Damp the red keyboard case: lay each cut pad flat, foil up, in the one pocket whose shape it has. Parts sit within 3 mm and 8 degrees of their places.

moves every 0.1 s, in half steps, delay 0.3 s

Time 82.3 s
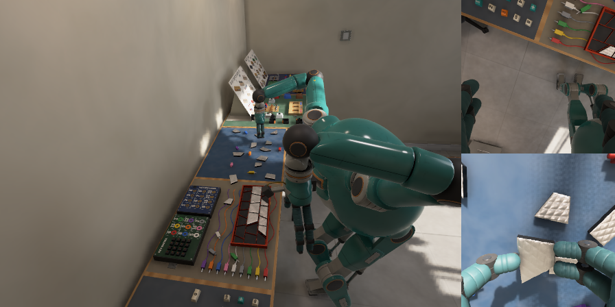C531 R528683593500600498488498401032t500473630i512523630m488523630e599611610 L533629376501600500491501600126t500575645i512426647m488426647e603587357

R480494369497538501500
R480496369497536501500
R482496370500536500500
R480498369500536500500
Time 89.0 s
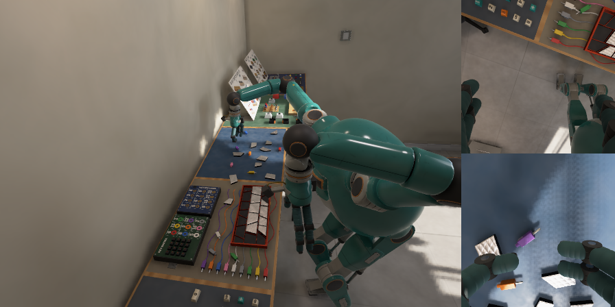C531 R496680595501600501540499592038t500472630i512527630m488527631e569616610 L533629376501600500491500600126t500575645i512426647m488426647e603587357

R492516631502546501500
R493520623500546500500
R494524589502536501500
R497524549502522501500
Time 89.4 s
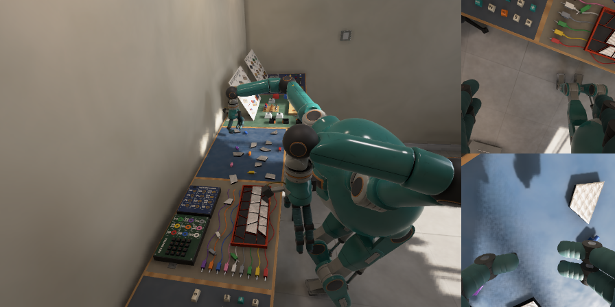C531 R495682624501600501567498574038t500472630i512527630m488527631e567617610 L533629376501600500491500600126t500575645i512426647m488426647e603587357

R498514519502510501500
hold
hold
hold
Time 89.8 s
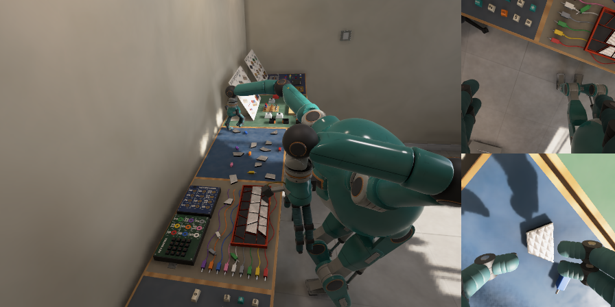C531 R494686638501600501580499560038t500472630i512527630m488527631e563620610 L533629376501600500491500600126t500575645i512426647m488426647e603587357

hold
hold
R499500497
hold
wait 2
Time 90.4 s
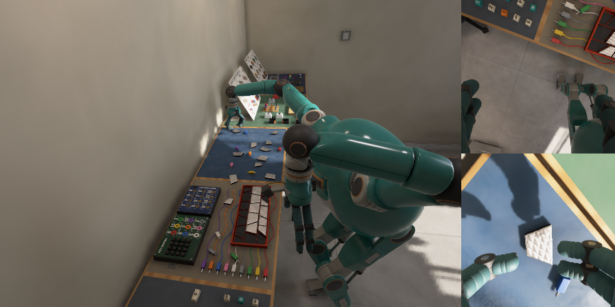C531 R494686637501600501580498560038t500472630i512527630m488527631e563620610 L533629376501600500491500600126t500575645i512426647m488426647e603587357

R499512502500498500500
R500524504500496500500
R500528504
R501526503
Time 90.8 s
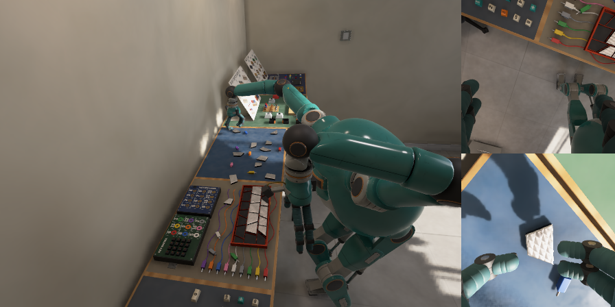C531 R494687637501600501579498561038t500472630i512527630m488527631e562620610 L533629376501600500491500600126t500575645i512426647m488426647e603587357

R502516501
hold
hold
Rt500505500i500496500m500496500
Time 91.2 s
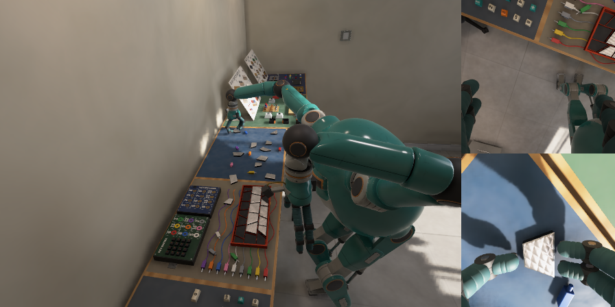C531 R494692638501600501578498562038t500472630i512527630m488527631e562621610 L533629376501600500491500600126t500575645i512426647m488426647e603587357

Rt500511500i500489500m500489500
Rt500502499i500499499m500498499
Rt500500499i500498500m500498500
Rt500498499m500499499
Rt500501499i500497499m500497499
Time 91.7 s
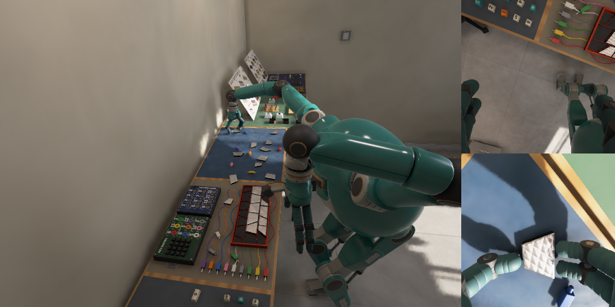C531 R494692638501600501579498562028t500477630i512523631m488522631e562621610 L533629376501600500491500600126t500575645i512426647m488426647e603587357

Rt500502500i500497500m500497500
Rt500505500i500501500m500496500
Rt500501500i500500501m500500501
Rt500502499i500498499m500498499
hold
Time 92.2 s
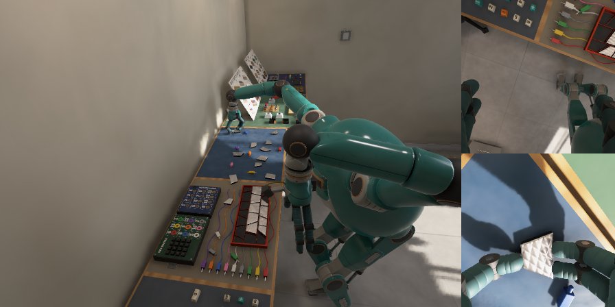C531 R494692638501600501579498562027t500477629i512521630m488521631e562621610 L533629376501600500491500600126t500575645i512426647m488426647e603587357

Rt500503499i500497499m500497499
Rm500497499
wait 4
R499502502
hold
hold
R501486494501492498500
R500470480501480498500
R500460439500462500500
R500462398498446499500
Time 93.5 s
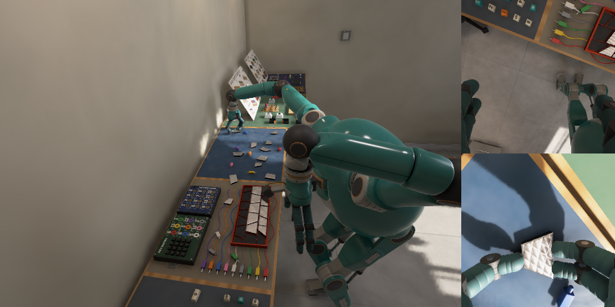C531 R494692638501600501578498562027t500477629i512521630m488521631e562621610 L533629376501600500491500600126t500575645i512426647m488426647e603587357

R502470374498442499500
R502478368498446499500
R501486366498450499500
R501490366498454499500
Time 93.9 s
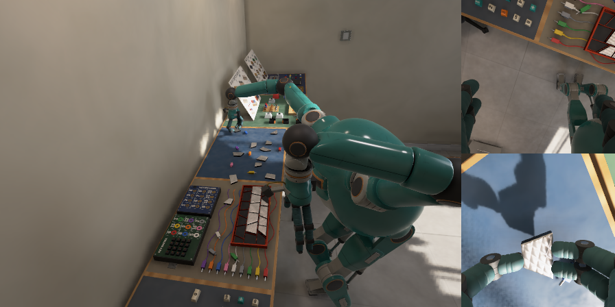C531 R494684622501600502555498583027t500477630i512521630m488521631e568617610 L533629376501600500491500600126t500575645i512426647m488426647e603587357

R502492364498456499500
R502494364498458499500
R502496364498460499500
R501496366498460499500
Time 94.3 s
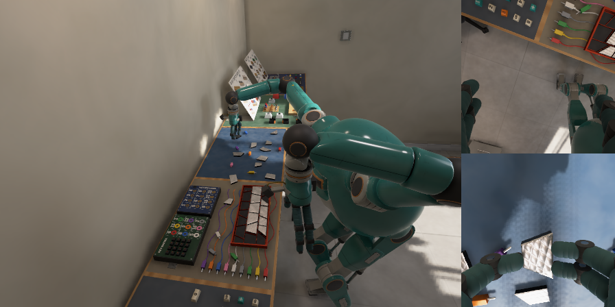C531 R495681593501600503521497598027t500477630i512521630m488521631e566617610 L533629376501600500491501600126t500575645i512426647m488426647e603587357

R501496366498460499500e432510475
R502496364498462499500e422508464
R500496363497462501500
R502500364498462499500
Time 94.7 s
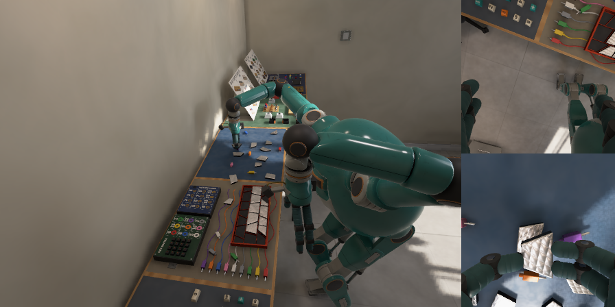C531 R495680564500600503491497600027t500477630i512521630m488521631e553620606 L533629376501600499491501600126t500575645i512426647m488426647e603587357

R501500366498462499500t500504498i500498500m500497498
R501502366498462499500e411510423
R502500364498462499500
R502500364498462499500
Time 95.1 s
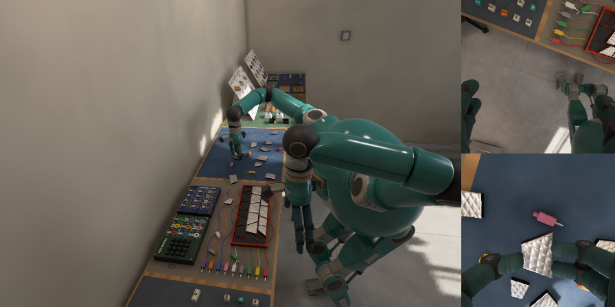C531 R496679534499600502463498593027t500477630i512521630m488521631e534623594 L533629376501600499491501600126t500575645i512426647m488426647e603587357

R502502364497462501500
R502504364497460501500
R502504364500460500500
R502506364500460500500e460504376
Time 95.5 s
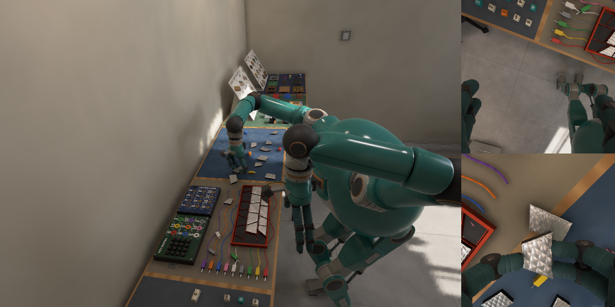C531 R496680505499600502438498578027t500477629i512521631m488521630e517625573 L533629376501600499491501600126t500575645i512426647m488426647e603587357

R502508364497458501500e472500373
R501508366497456501500
R503512366498452499500
R502516373498452499500
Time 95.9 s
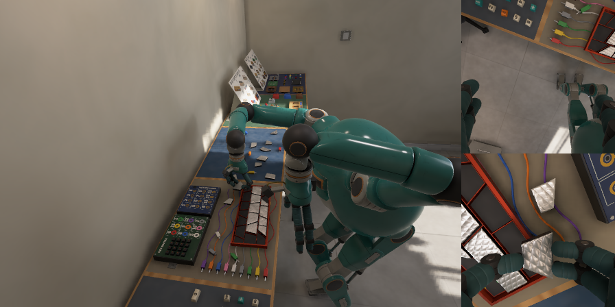C531 R497681476499600502418498556027t500477629i512521631m488521630e507627545 L533629376501600499491501600126t500575645i512426647m488426647e603587357

R503520408499462502500
R501520448499476502500
R497514481497488501500
R499506497
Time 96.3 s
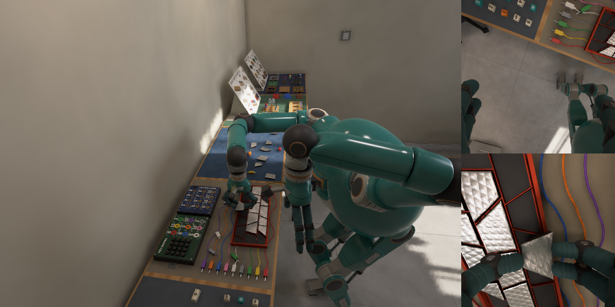C531 R498684448499600501403499525027t500477629i512521631m488521630e507630520 L533629376501600499491501600126t500575645i512426647m488426647e603587357

hold
hold
R501504498500498500500
R502508496
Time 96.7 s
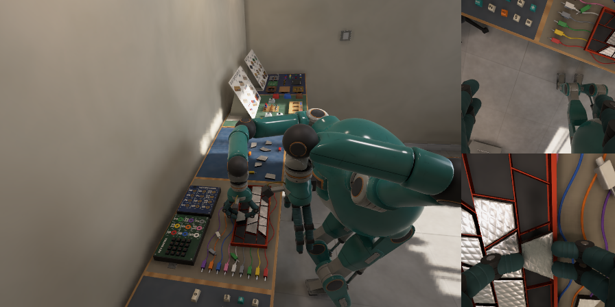C531 R497686444498600500402498517027t500477629i512521631m488521630e508631518 L533629376501600500491501600126t500575645i512426647m488426647e603587357

R501512498500498500500
R500512500
R500510500
R500508500t500503498i500499500m500497499
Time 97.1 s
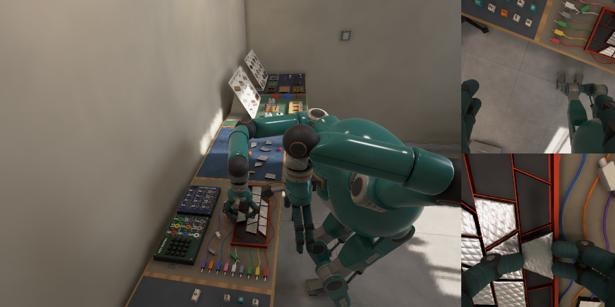C531 R498687443498600500401498516027t500477629i512521631m488521630e508632518 L533629376501600500491500600126t500575645i512426647m488426647e603587357

Rt500501500m500499500
Rt500499500i500501500m500501500
Rt500497500i500502500m500502500
Rt500497500i500503500m500503500
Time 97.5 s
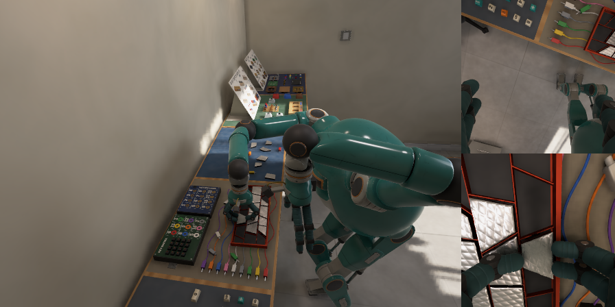C531 R498689443498600500401498516027t500477629i512521631m488521630e508633518 L533629376501600500491500600126t500575645i512426647m488426647e603587357

Ri500503500
Rm500502500
hold
hold
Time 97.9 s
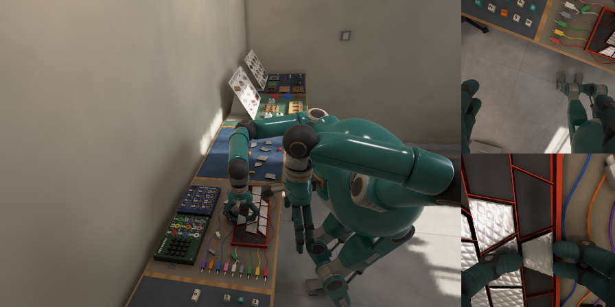C531 R498689443498600500401498516032t500475629i512524631m488523631e508633518 L533629376501600500491500600126t500575645i512426647m488426647e603587357

hold
R501484507
R503466519
R509458560e493472562
R514462604e492474605
R518472630e498480626
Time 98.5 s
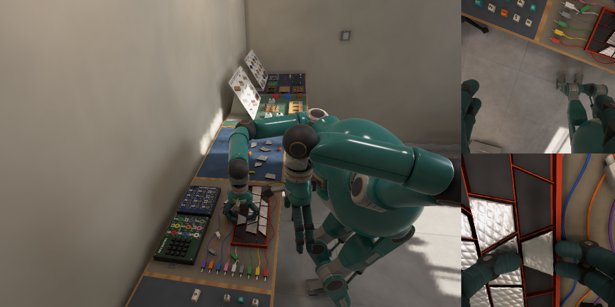C531 R498687444498600500401498516033t500474629i512525631m488524631e507631520 L533629376501600500491500600126t500575645i512426647m488426647e603587357

R520482635
R520488635
R521492633
R520496635
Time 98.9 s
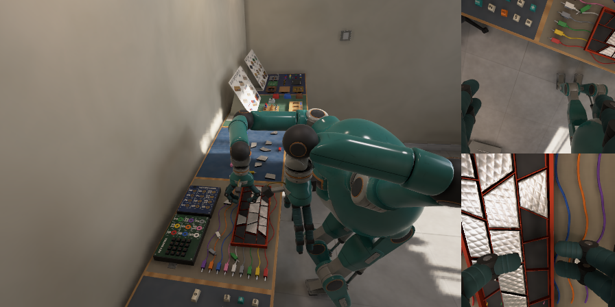C531 R501680466498600500401498516033t500474629i512525631m488525631e507627545 L533629376500600500491500600126t500575645i512426647m488426647e603587357

R519498634e559490627
R520500635e574482621
R521500633
R521500633503502499500
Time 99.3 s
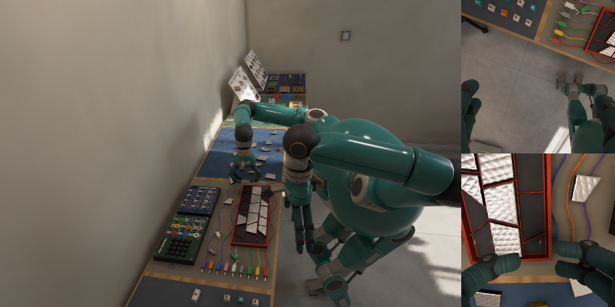C531 R505678495498600500401498516033t500474629i512525631m488525631e517626573 L533629376501600500491500600126t500575645i512426647m488426647e603587357

R519500632
R519504632
R519504632
R521504633
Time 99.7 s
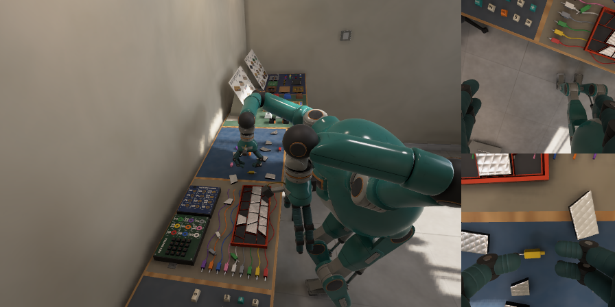C531 R509678524498600500401498517033t500474629i512525631m488525631e538622597 L533629376501600500491500600126t500575645i512426647m488426647e603587357

R521506633
R519510632
R519512632
R519516632e591476500
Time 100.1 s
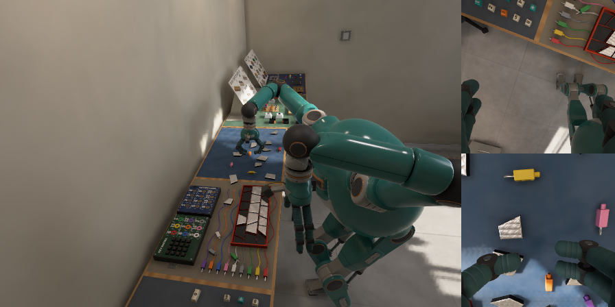C531 R514679552498600500401498517033t500474629i512525631m488525631e567615610 L533629376501600500491500600126t500575645i512426647m488426647e603587357

R519522623
R514526589
R509526550501500498500
R503516519
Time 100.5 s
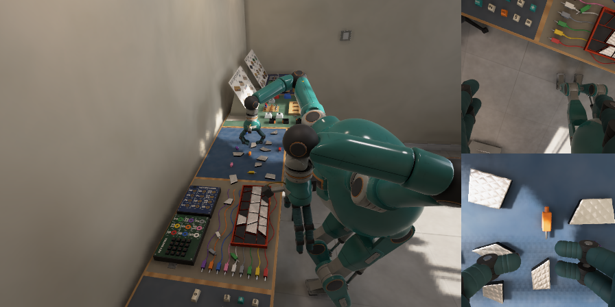C531 R518682581498600500402498517033t500474629i512525631m488525631e588609610 L533629376500600500491500600126t500575645i512426647m488426647e603587357

hold
hold
hold
hold
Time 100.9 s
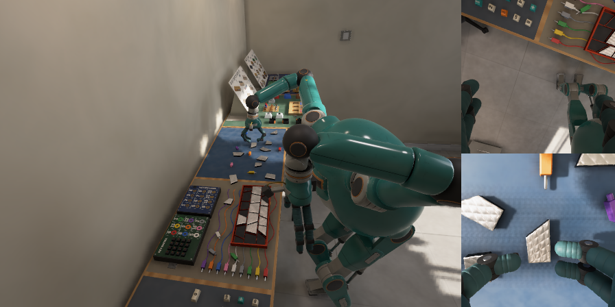C531 R519687591498600500402498517033t500474629i512525631m488525631e590609610 L533629376501600500491500600126t500575645i512426647m488426647e603587357

hold
R498498499
hold
hold
hold
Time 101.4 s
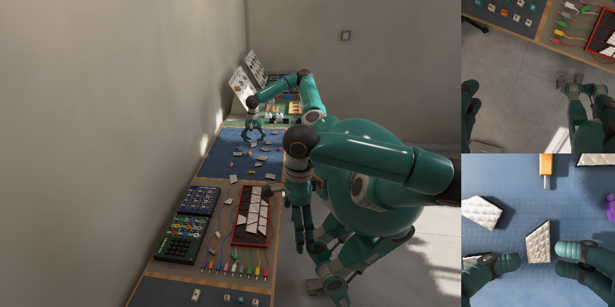C531 R519687591498600500402498517033t500474629i512525631m488525631e590609610 L533629376501600500491500600126t500575645i512426647m488426647e603587357

R500514500
R500526500
R500528500
R500524500
R500514500
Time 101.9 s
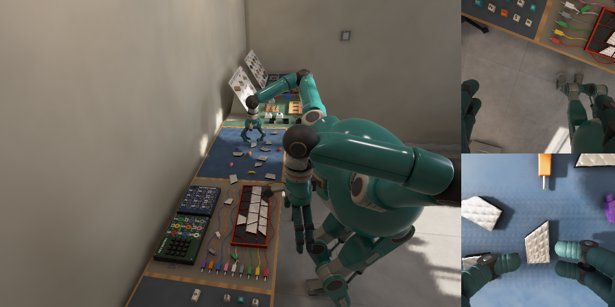C531 R519688590498600500402498517033t500474629i512525631m488525631e589609610 L533629376501600500491500600126t500575645i512426647m488426647e603587357

hold
R500500500
Rt500505500i500495499m500496500
Rt500506500m500490500
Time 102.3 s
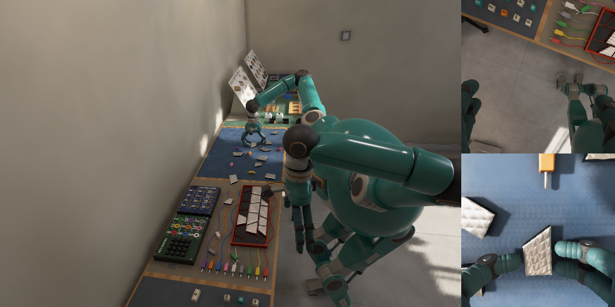C531 R519692591498600500402498517033t500474629i512525631m488525631e588609610 L533629376501600500491500600126t500575645i512426647m488426647e603587357

Ri500495500m500493500
Rt500503500i500495500m500495500
Rt500498500i500495500m500500499
Ri500498500
Rt500501499i500499499m500498499
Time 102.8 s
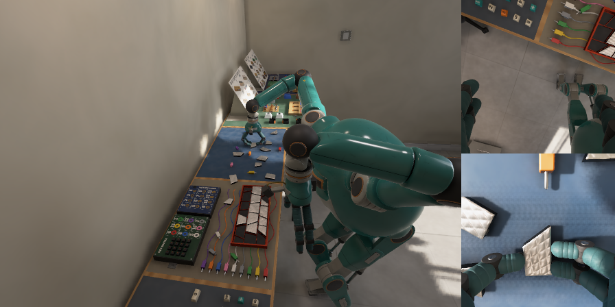C531 R519692590498600500402498517024t500478630i512520631m488519631e588609610 L533629376501600500491500600126t500575645i512426647m488426647e603587357

Rt500503498i500498498m500497499
hold
Rt500504499i500497499m500496499
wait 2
R500484496
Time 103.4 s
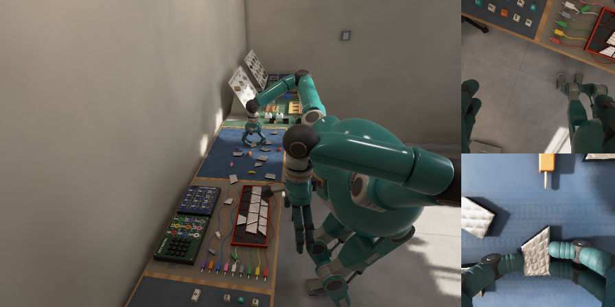C531 R519692590498600500402498517023t500478629i512518630m488518630e588609610 L533629376501600500491500600126t500575645i512426647m488426647e603587357

R499466482
R501454442
R504454399
R506466374
R507478368500500500500
